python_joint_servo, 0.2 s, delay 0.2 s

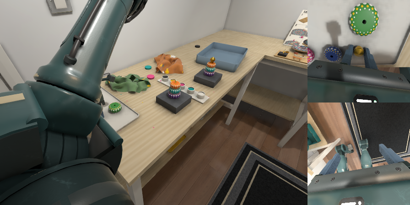R joints 90 42 -81 129 -84 97 -93, 329 -125 120, 0 0 -100, 0 -100 0, 110. L joints 127 21 120 111 62 42 60, 231 553 23, 0 -1 -100, -19 -98 1, 31. Torso joints 311. Base. Head 47 39. Camera 88 63 450, 53 57 -63, 73 -68 0
right.servo_j([1.573, 0.731, -1.415, 2.244, -1.471, 1.692, -1.622])
right.gripper.move(0.110)
left.servo_j([2.222, 0.366, 2.096, 1.943, 1.073, 0.730, 1.044])
left.gripper.move(0.031)
torso.move(0.311)
base.move(0.000, 0.000, 0.000)
head.move(0.823, 0.682)

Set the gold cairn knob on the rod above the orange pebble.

left.servo_j([2.225, 0.361, 2.092, 1.944, 1.071, 0.734, 1.046])
left.gripper.move(0.000)
head.move(0.821, 0.681)
